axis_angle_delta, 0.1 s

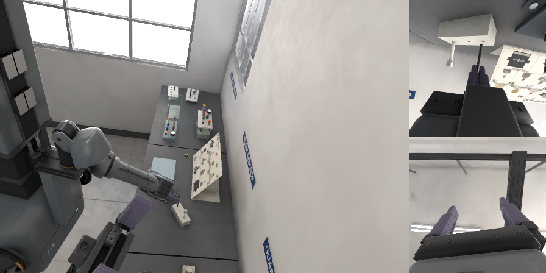R 411 -249 1069, 38 0 92, 3 100 -2, 94. L 375 558 115, 85 16 -49, -19 98 0, 5. Base. Camera 487 -424 1398, -2 79 -62, 97 16 17

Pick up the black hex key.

left position: -0.1 0.1 -0.4; gripper: 0.0
base: 0.0 0.0 0.0
